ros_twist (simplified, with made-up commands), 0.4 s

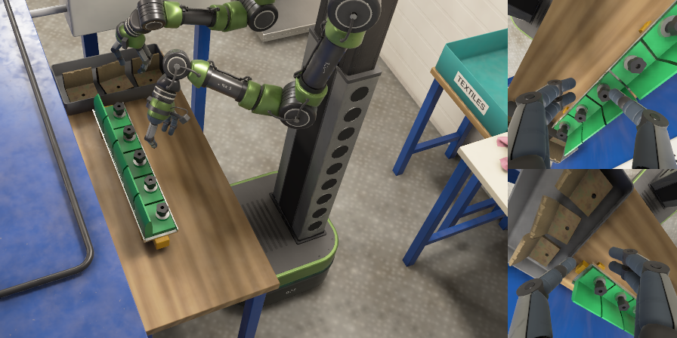R 464 -276 1018, -1 0 -100, -74 67 0, 47, tips 0 -33 145, 12 32 146, -12 31 146. L 483 45 1034, 1 0 -100, 81 58 1, 48, tips 0 33 145, 12 -32 147, -12 -32 146. Base. Camera 872 1172 2438, -33 -52 -79, -91 41 11

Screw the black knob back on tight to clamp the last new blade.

right_twist: {linear: {x: -0.001, y: 0.001, z: 0.001}, angular: {x: 0.00, y: 0.00, z: 0.00}}
right_gripper: {position: 0.048}
right_thumb: {thumb_x: 0.000, thumb_y: 0.000, thumb_z: 0.000}
right_index: {index_x: 0.000, index_y: 0.000, index_z: 0.000}
right_middle: {middle_x: 0.000, middle_y: 0.000, middle_z: 0.000}
left_twist: {linear: {x: -0.146, y: 0.055, z: 0.040}, angular: {x: -0.01, y: 0.00, z: 0.42}}
left_gripper: {position: 0.048}
left_thumb: {thumb_x: 0.000, thumb_y: 0.000, thumb_z: 0.000}
left_index: {index_x: 0.000, index_y: 0.000, index_z: 0.000}
left_middle: {middle_x: 0.000, middle_y: 0.000, middle_z: 0.000}
cmd_vel: {linear: {x: 0.000, y: 0.000}, angular: {z: 0.000}}
